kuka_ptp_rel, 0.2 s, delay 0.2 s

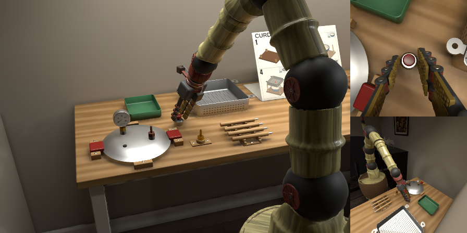R joints 46 13 20 102 26 19 139, 513 -448 47, 41 -23 -88, -48 -88 0, 35. Torso joints 47. Base. Camera 87 630 664, 34 -81 -48, -93 -37 -2

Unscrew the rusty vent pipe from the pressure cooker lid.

PTP_REL {A1 -0.80, A2 -1.19, A3 -2.60, A4 -0.64, A5 -4.95, A6 6.07, A7 2.38}
